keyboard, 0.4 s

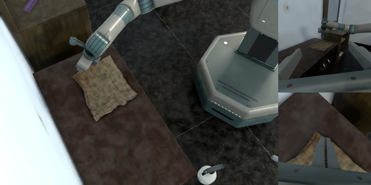R -253 1095 704, -42 89 16, 40 2 92, 3. L 472 857 290, -85 7 52, 50 -21 84, 128. Camera 1664, 1 88 47, 100 -1 0

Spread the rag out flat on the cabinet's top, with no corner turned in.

R> a4 f35 w1 e2 z3
